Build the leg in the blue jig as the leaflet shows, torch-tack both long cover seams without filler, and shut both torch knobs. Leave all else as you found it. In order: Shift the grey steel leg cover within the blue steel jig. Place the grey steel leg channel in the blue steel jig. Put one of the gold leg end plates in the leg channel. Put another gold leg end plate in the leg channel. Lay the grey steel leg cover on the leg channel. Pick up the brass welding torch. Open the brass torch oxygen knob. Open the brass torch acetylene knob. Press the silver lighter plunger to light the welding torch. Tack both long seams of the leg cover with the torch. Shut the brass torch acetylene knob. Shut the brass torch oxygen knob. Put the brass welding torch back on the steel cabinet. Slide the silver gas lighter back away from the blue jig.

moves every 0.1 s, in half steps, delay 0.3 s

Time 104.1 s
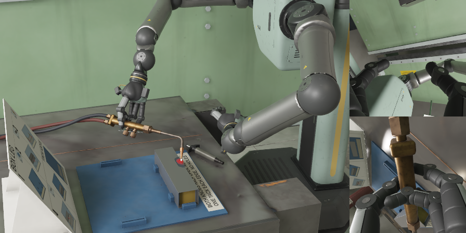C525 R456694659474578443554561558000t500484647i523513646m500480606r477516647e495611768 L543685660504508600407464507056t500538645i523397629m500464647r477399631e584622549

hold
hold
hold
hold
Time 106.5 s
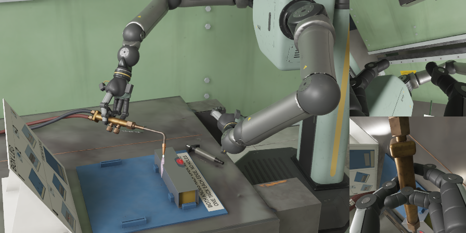C525 R443690659474578443554561558000t500484647i523513646m500480606r477516647e494609765 L543685660504508600407464507056t500538645i523397629m500464647r477399631e585622549

R505510483
R504508487
R502504492
hold
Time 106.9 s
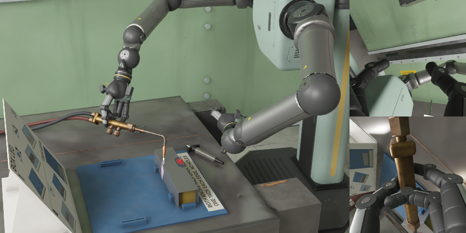C525 R443692657474578443554561558000t500484647i523513646m500480606r477516647e494610763 L543685660504508600407464507056t500538645i523397629m500464647r477399631e585622549

hold
hold
hold
hold
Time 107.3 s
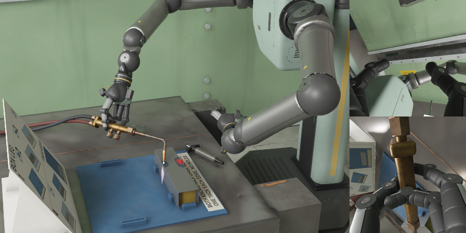C525 R443694655474578443554561558000t500484647i523513646m500480606r477516647e493612761 L543685660504508600407464507056t500538645i523397629m500464647r477399631e585622549

hold
hold
hold
hold
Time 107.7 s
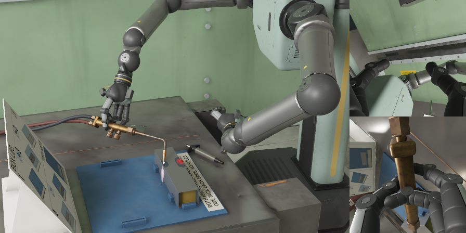C525 R443694655474578443554561558000t500484647i523513646m500480606r477516647e493612761 L543685660504508600407464507056t500538645i523397629m500464647r477399631e585622549

hold
hold
hold
hold
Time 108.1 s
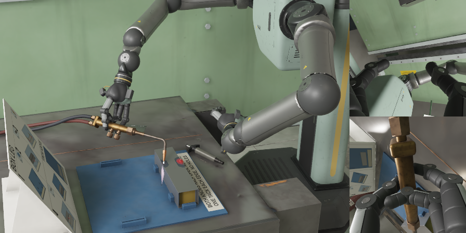C525 R443694655474578443554561558000t500484647i523513646m500480606r477516647e493612761 L543685660504508600407464507056t500538645i523397629m500464647r477399631e585622549

hold
hold
hold
hold
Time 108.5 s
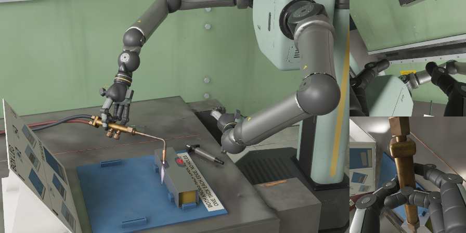C525 R443694655474578443554561558000t500484647i523513646m500480606r477516647e493612761 L543685660504508600407464507056t500538645i523397629m500464647r477399631e585622549

hold
hold
hold
hold
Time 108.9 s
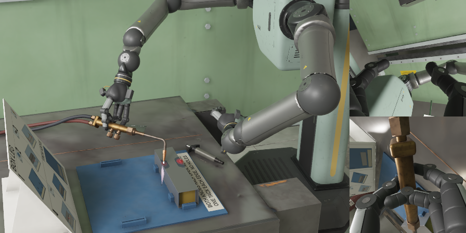C525 R443694655474578443554561558000t500484647i523513646m500480606r477516647e493612761 L543685660504508600407464507056t500538645i523397629m500464647r477399631e585622549

hold
hold
hold
hold
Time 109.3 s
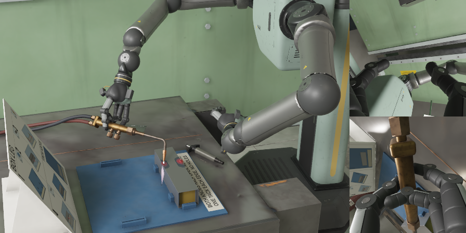C525 R443694655474578443554561558000t500484647i523513646m500480606r477516647e493612761 L543685660504508600407464507056t500538645i523397629m500464647r477399631e585622549

hold
hold
hold
hold
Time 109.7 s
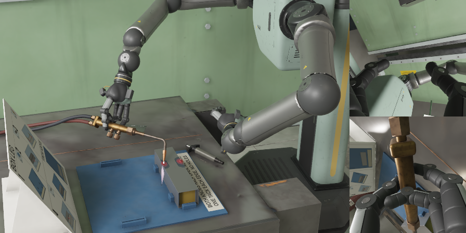C525 R443694655474578443554561558000t500484647i523513646m500480606r477516647e493612761 L543685660504508600407464507056t500538645i523397629m500464647r477399631e585622549

hold
hold
hold
hold
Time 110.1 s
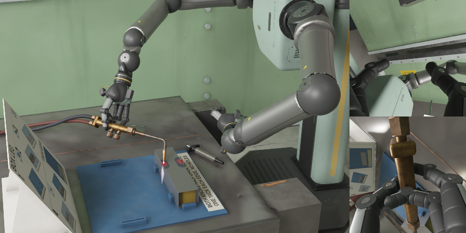C525 R443694655474578443554561558000t500484647i523513646m500480606r477516647e493612761 L543685660504508600407464507056t500538645i523397629m500464647r477399631e585622549

hold
hold
hold
hold
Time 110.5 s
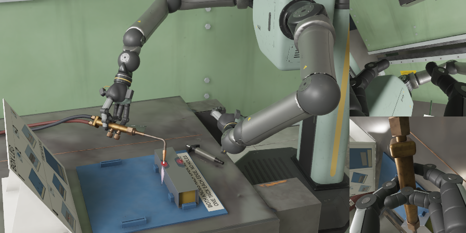C525 R443694655474578443554561558000t500484647i523513646m500480606r477516647e493612761 L543685660504508600407464507056t500538645i523397629m500464647r477399631e585622549

hold
hold
hold
hold
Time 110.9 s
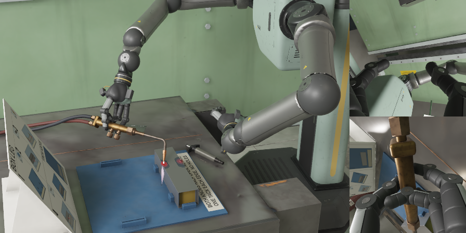C525 R443694655474578443554561558000t500484647i523513646m500480606r477516647e493612761 L543685660504508600407464507056t500538645i523397629m500464647r477399631e585622549

hold
hold
hold
hold
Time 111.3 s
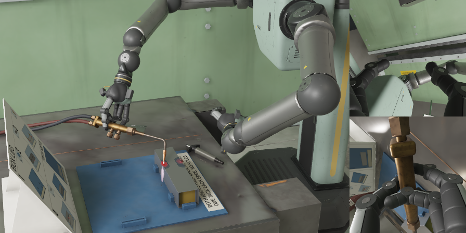C525 R443694655474578443554561558000t500484647i523513646m500480606r477516647e493612761 L543685660504508600407464507056t500538645i523397629m500464647r477399631e585622549

hold
hold
hold
hold
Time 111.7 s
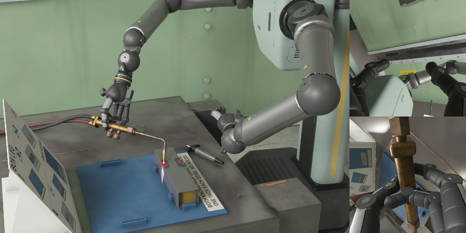C525 R443694655474578443554561558000t500484647i523513646m500480606r477516647e493612761 L543685660504508600407464507056t500538645i523397629m500464647r477399631e585622549

hold
hold
hold
hold
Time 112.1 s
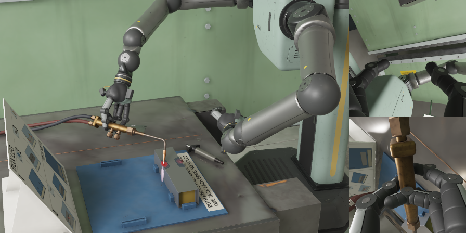C525 R443694655474578443554561558000t500484647i523513646m500480606r477516647e493612761 L543685660504508600407464507056t500538645i523397629m500464647r477399631e585622549

hold
hold
hold
hold
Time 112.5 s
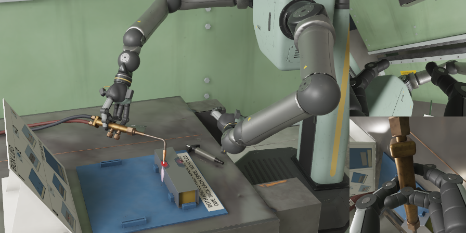C525 R443694655474578443554561558000t500484647i523513646m500480606r477516647e493612761 L543685660504508600407464507056t500538645i523397629m500464647r477399631e585622549

hold
hold
hold
hold
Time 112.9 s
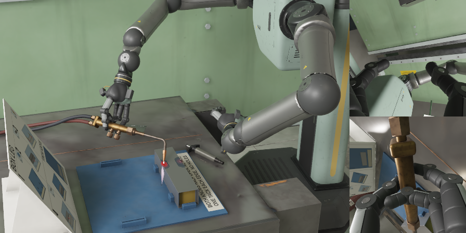C525 R443694655474578443554561558000t500484647i523513646m500480606r477516647e493612761 L543685660504508600407464507056t500538645i523397629m500464647r477399631e585622549

hold
hold
hold
hold
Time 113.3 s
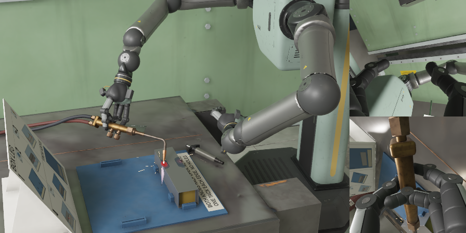C525 R443694655474578443554561558000t500484647i523513646m500480606r477516647e493612761 L543685660504508600407464507056t500538645i523397629m500464647r477399631e585622549

hold
R503450511e499468510 Lt500497500m500503500r500498498e498504501
R504412524498498499500 Lt500493500m500507500
R508428540485494500500 Lt500490500m500510500
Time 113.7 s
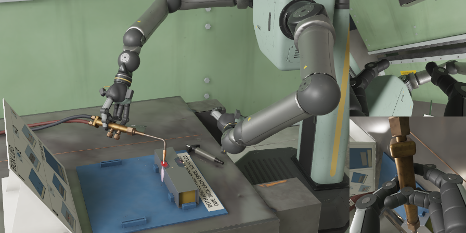C525 R443694655474578443554561558000t500484647i523513646m500480606r477516647e493612761 L543685660504508600407464507056t500538645i523397629m500464647r477399631e585622549

R513478556473488499500 Lt500497500m500505499r500498498
R511502563467486499500 Lt500486497i500503503m500521494r500501500
R512498560465486498500 Lt500499500i500500499m500501500r500498498
R515498558465486498500 Lt500499500i500500499m500499501
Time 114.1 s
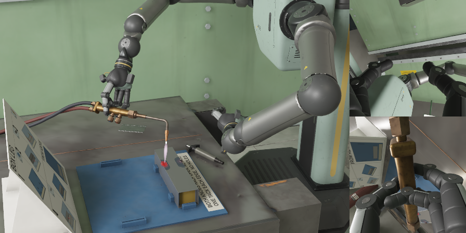C525 R445682661476574437552565556000t500484647i523513646m500480606r477516647e494606769 L543684660504508600407464507043t500532645i523397629m500470647r477399631e585622549

R513500558465486498500 L502500501t500490498i500501501m500512497r500497498
R513500558467486499500 Lt500499501i500498499m500498501r500496496
R513498558467486499500 Lt500500501
R515498556467486499500
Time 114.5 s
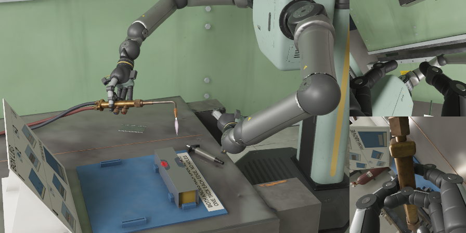C525 R447682674484555418548577542000t500484647i523513646m500480606r477516647e502614788 L543685660504508600407464507034t500528644i523399630m500476646r477401632e585622549

R516500554467486499500 Lm500496501
R514498554465486500500
R514498554465486498500
R516498554465486498500
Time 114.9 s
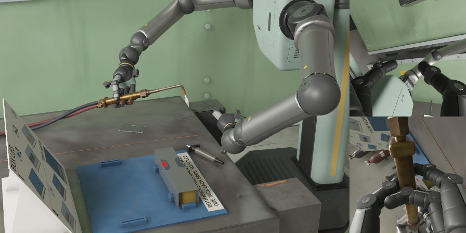C525 R450682686494533406544585527000t500484647i523513646m500480606r477516647e510623799 L543685660504508600407464507032t500526645i523397629m500476646r477398629e585622549

R515498550469486500500 L493498502
R512498530482490499500 L456500510
R506496510 L414502519
R502496499498500499500 L396502523
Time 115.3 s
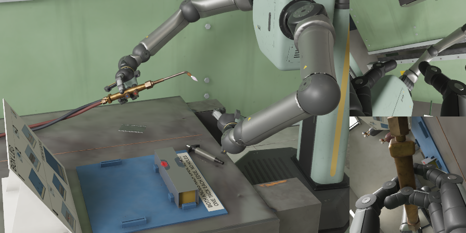C525 R453682698504508400543590509000t500484647i523513646m500480606r477516647e515632801 L542685660504508600407464507033t500526645i523398629m500475646r477398629e585622549

R502496499 L393502524e423524530
L393502524
L395500525
L396498523
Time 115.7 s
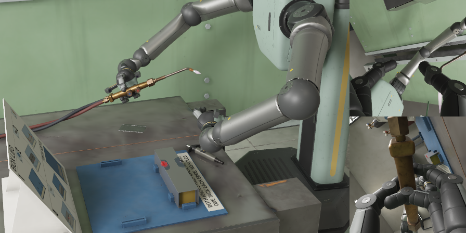C525 R454682700507502400543590505000t500484647i523513646m500480606r477516647e517636801 L524685664505507600407464507033t500526645i523398629m500475646r477397629e574627553

L394494522
L395486518
L395478518
L400470515
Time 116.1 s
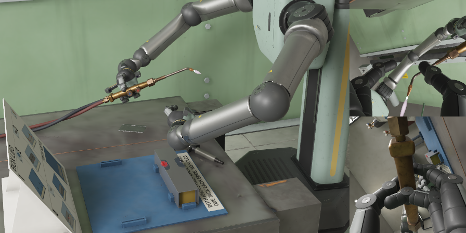C525 R454682700507502400543590505000t500484647i523513646m500480606r477516647e517636801 L500685669505507600407464507033t500526645i523398629m500475646r477397629e558632561

L400464515
L409466520
L421468530
L456484544
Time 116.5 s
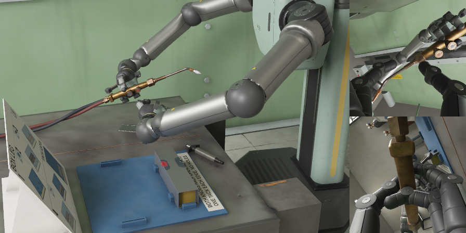C525 R454682700507502400543590505000t500484647i523513646m500480606r477516647e517636801 L477680673505507600407464507033t500526645i523398629m500475646r477397629e544634571

L486494548
L501500532
hold
hold
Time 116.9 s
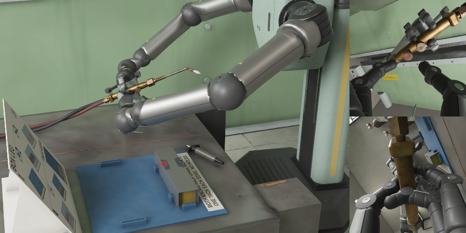C525 R454682701507502400543590505000t500484647i523513646m500480606r477516647e517636801 L463675680505508600407464507033t500526645i523398629m500475646r477398629e533633582

hold
hold
hold
R502496499 L502498499
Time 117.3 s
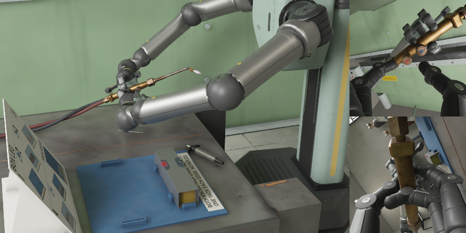C525 R454682701507502400543590505000t500484647i523513646m500480606r477516647e517636801 L463676683504508600407464507033t500526645i523398629m500475646r477398629e532634584

R503496497 L503498497
hold
hold
hold
